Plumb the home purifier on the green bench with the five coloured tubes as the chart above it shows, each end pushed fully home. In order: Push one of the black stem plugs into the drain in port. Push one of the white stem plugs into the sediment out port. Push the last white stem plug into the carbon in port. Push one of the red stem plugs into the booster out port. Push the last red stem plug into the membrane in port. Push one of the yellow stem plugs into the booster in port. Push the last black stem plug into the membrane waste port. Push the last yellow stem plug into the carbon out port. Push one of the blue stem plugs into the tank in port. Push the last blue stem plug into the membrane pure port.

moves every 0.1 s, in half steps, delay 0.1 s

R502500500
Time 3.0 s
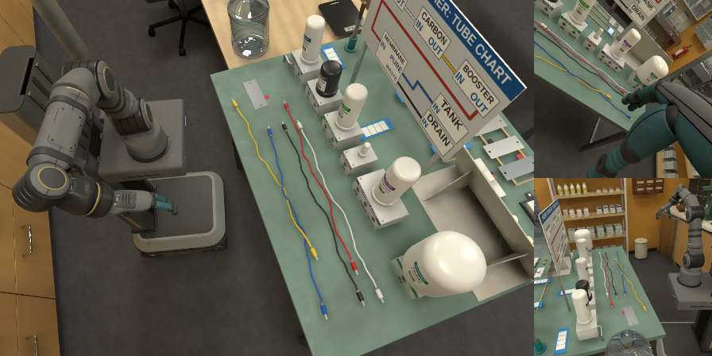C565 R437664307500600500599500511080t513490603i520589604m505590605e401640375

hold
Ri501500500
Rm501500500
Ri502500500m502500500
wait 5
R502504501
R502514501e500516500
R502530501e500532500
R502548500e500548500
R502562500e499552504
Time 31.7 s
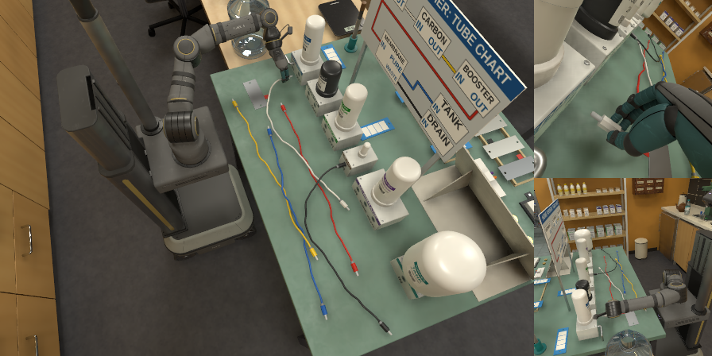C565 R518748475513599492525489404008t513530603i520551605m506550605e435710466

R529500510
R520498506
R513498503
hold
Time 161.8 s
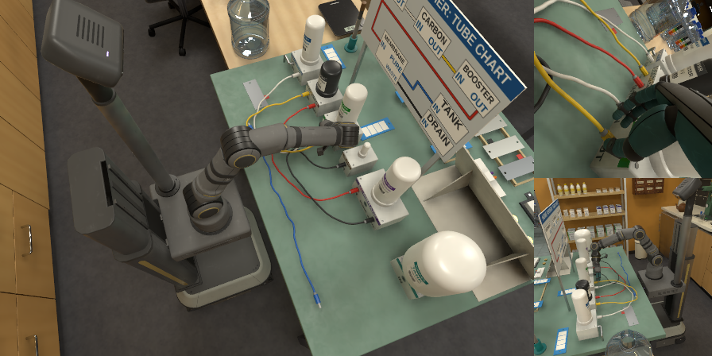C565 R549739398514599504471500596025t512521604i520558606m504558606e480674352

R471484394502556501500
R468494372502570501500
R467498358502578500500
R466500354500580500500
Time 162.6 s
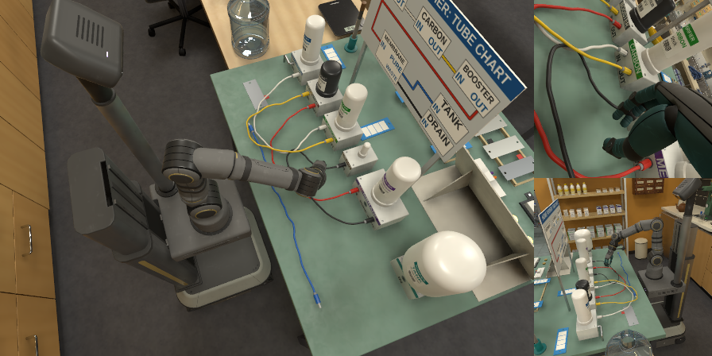C565 R538737353513599495552498585024t512521604i520558606m505558605e447665337

R468500353500582500500
R470502359500578500500
R472508369498572500500
R478518394498558500500
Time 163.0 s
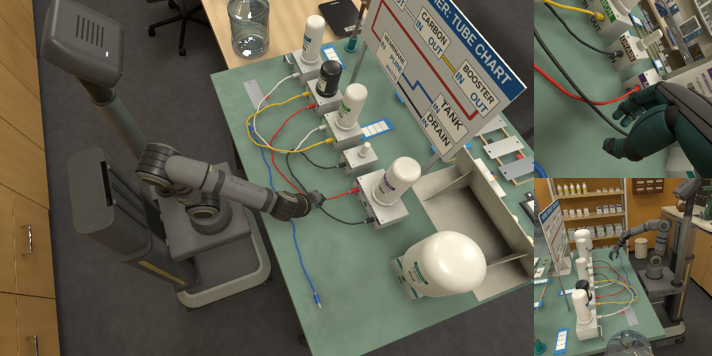C565 R532738329510599491585496553024t512521604i520558606m505558605e435667336

R484528424498542500500
R493530452498526500500
R498526476
R500518492
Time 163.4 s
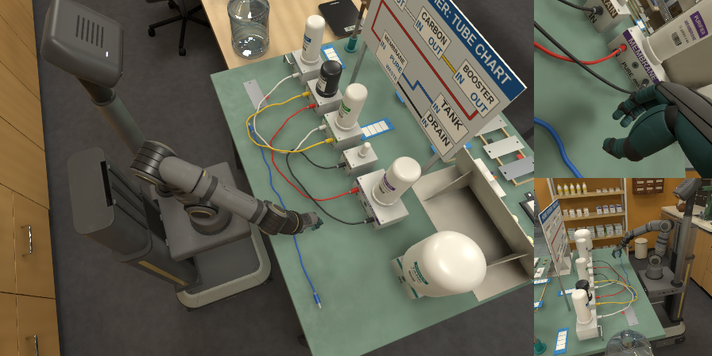C565 R530742319508599488594496535024t512521604i520558606m505558605e435667338

hold
R502504500
R502502500500500500500
R502500500
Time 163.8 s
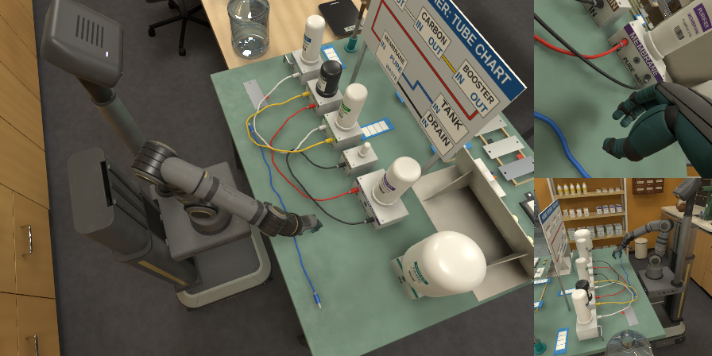C565 R530744319508599488594497535024t512521604i520558606m505558605e435667337

hold
B499497500
B497487500
B495472500
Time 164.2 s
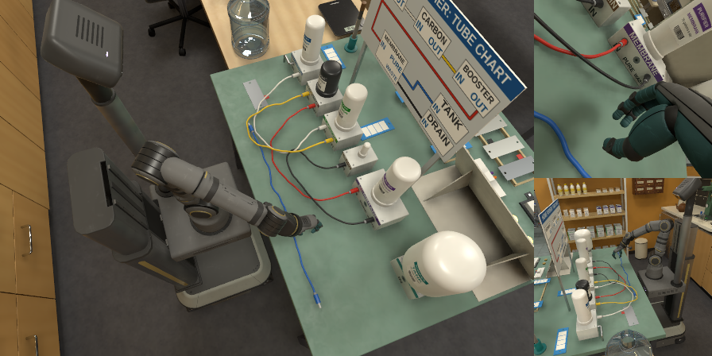C565 R530743317508599488594497535024t512521604i520558606m505558605e435667335

B492458500
B490447500
B488440500
B488437500
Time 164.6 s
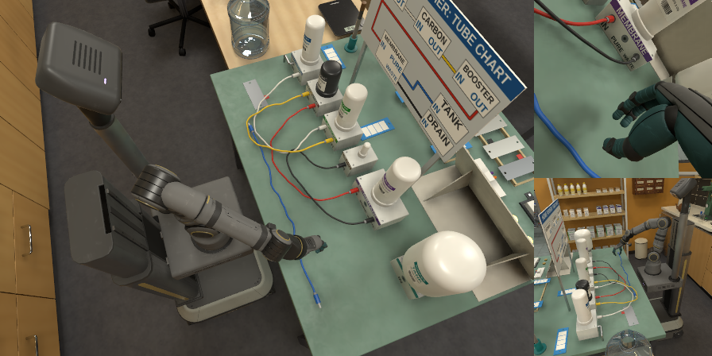C565 R533743297508599488594496535024t512521604i520558606m505558605e439667315

B488440500
B490446500
B491456500
B494468500
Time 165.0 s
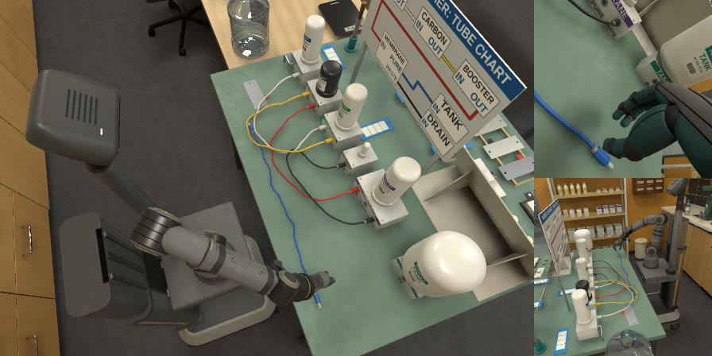C565 R537743274508599488594496535024t512521604i520558606m505558605e442667293

B497483500
hold
hold
hold
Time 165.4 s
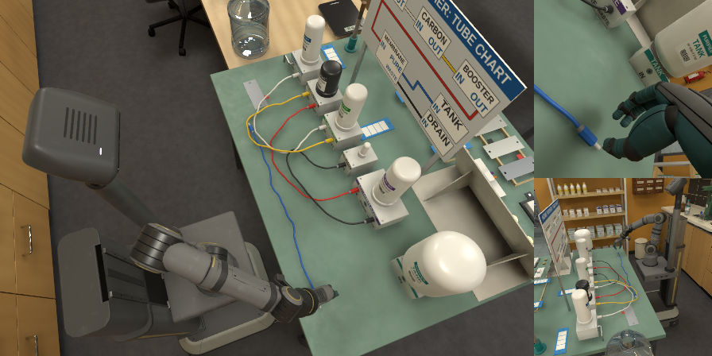C565 R538743270508599488594496535024t512521604i520558606m505558605e443667289

hold
R500506502
R497514505
R496530507500502500500
R496542507
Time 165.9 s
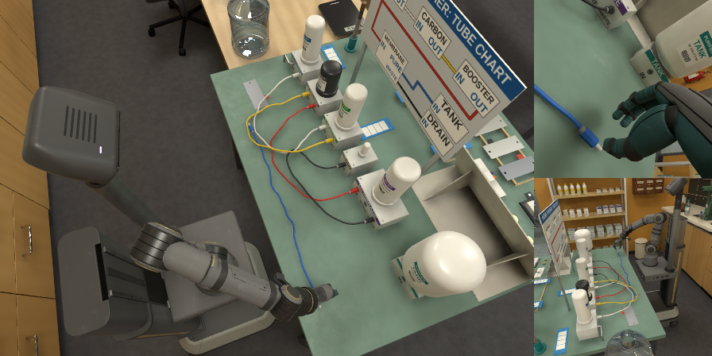C565 R537745271508599488594496535024t512521604i520558606m505558605e443667288

R497550505
R498552500
R500542500
R502530500
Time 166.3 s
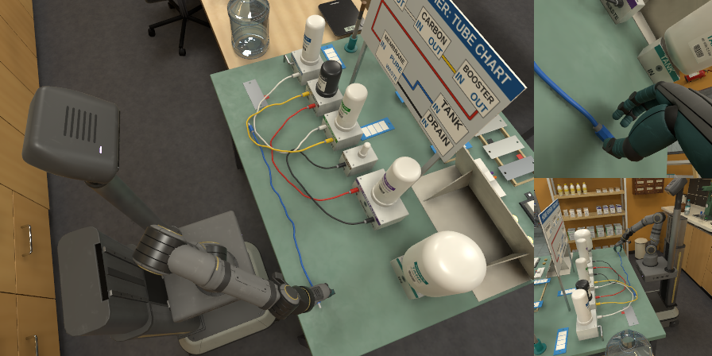C565 R537753271508599488594496534024t512521604i520558606m505558605e446667286

R502516500
hold
hold
hold
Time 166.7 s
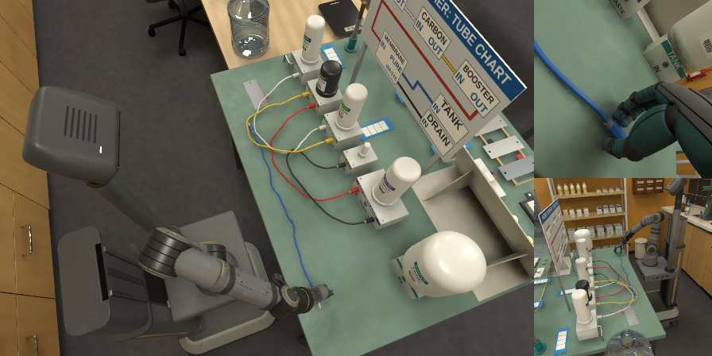C565 R537756271508599488594496534024t512521604i520558606m505558605e448666286

Rt501502500i500497500m500498500
Rt501503500m500499500
R500500502t501509498i499495499m500496499
Rt501509498i499495499
Rm500497499
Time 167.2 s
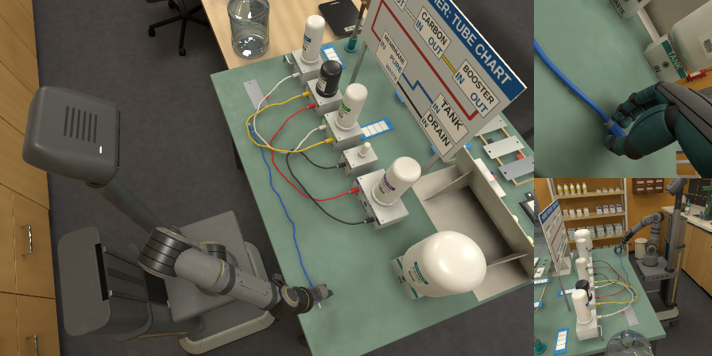C565 R537756271508599488594496534014t513528603i520553605m505555604e448666286

Rt500505499i500497499m500497499
Ri500496499
Rt501506499m500497500
R502500500t501508498i499495499
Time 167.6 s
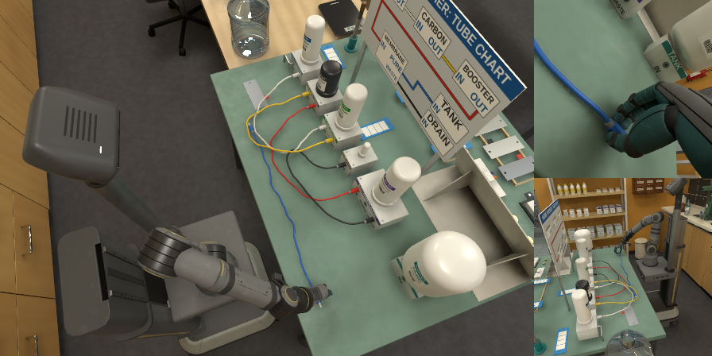C565 R537756271508599488594496534011t513529603i520552605m505553604e447666286

Rm500497499
Rt501510497i499493498m500495498
Rm500494498
R502498500t501513495i499492497m500494498
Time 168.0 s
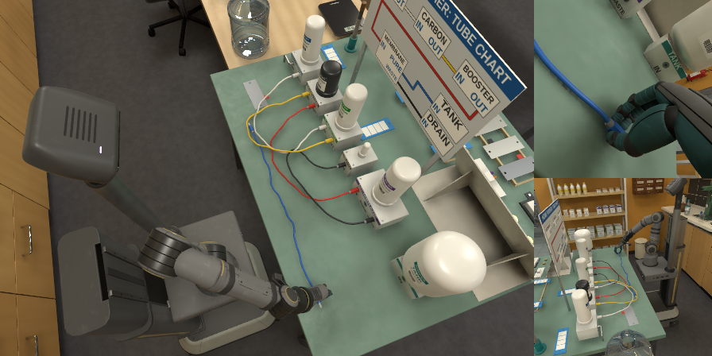C565 R537756271508599488594496534010t513529603i520552605m505552604e448666286

R502488500t502515494i499491497m499493497
R502474500t502516494
R502452500t502516494i498491497m499492497
R506436499499496504500t502517494i498490497
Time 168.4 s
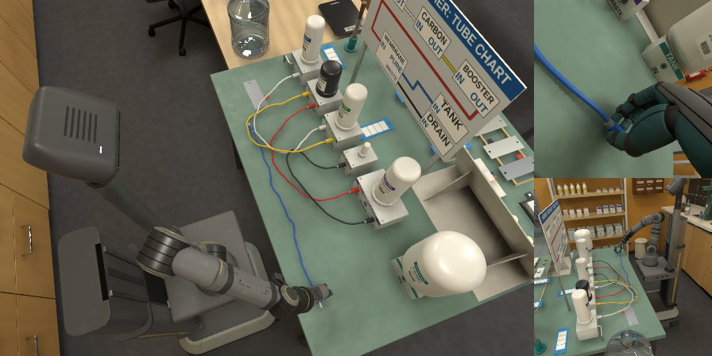C565 R537752271508599488594496534009t513530603i520552605m505552604e445667287

R517438494496488511500t502518493
R532452488492476520500i499489496m500492497
R551472480484464528500
R564488475478452536500t502519492
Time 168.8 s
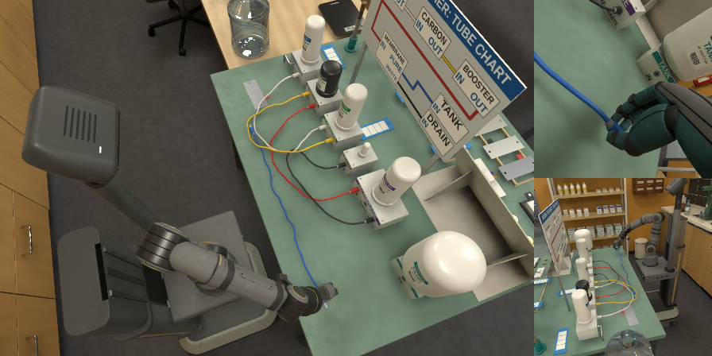C565 R541743270501599485589506544009t513530603i520551605m505552604e451666288

R574498473472444539500t502520491i498488496m500491496
R578502472469438542500
R580502471464438539500
R578502472459438536500
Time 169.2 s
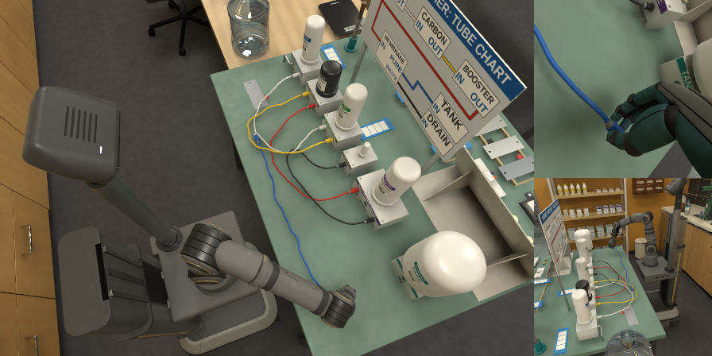C565 R553743264486593465565535568009t513530603i521551605m506552604e475667289

R576504474456438531500
R576504474452438525500
R574504473452436521500
R573504471449436518500
